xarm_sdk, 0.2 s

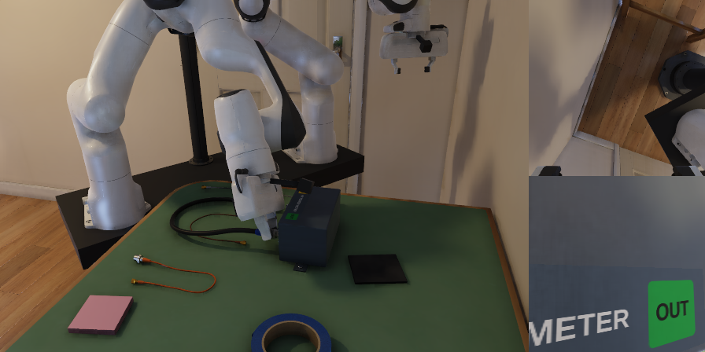R 594 -186 42, 53 -6 -84, 58 -69 42, 27. L 300 537 206, 14 -8 -99, -49 -87 0, 80. Camera 1194 -554 495, -77 47 -43, 53 84 -4
right.set_servo_cartesian([593.8, -185.9, 42.0, 153.4, -19.4, 49.7])
right.set_gripper_position(290)
left.set_servo_cartesian([300.3, 536.5, 205.7, 179.9, -9.1, -29.4])
left.set_gripper_position(850)

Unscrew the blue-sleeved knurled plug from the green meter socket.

right.set_servo_cartesian([595.5, -187.4, 42.9, 174.5, -21.9, 42.1])
left.set_servo_cartesian([300.2, 536.7, 205.6, 179.9, -9.1, -29.3])
